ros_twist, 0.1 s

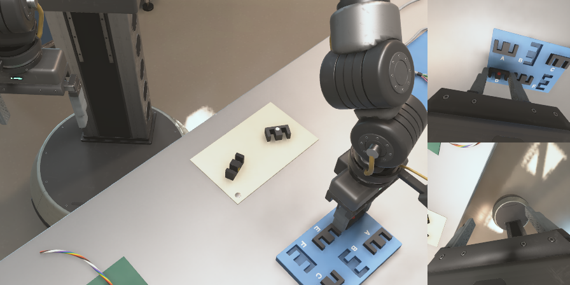R 449 84 977, 0 0 -100, 0 -100 0, 110. L 534 562 877, -1 0 -100, 67 -74 0, 44. Camera 939 370 1567, -61 -3 -79, -5 100 0

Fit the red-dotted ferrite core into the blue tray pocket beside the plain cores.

right_twist: {linear: {x: 0.000, y: 0.000, z: 0.000}, angular: {x: 0.00, y: 0.00, z: 0.00}}
right_gripper: {position: 0.110}
left_twist: {linear: {x: -0.008, y: 0.004, z: -0.004}, angular: {x: 0.00, y: 0.00, z: 0.00}}
left_gripper: {position: 0.038}
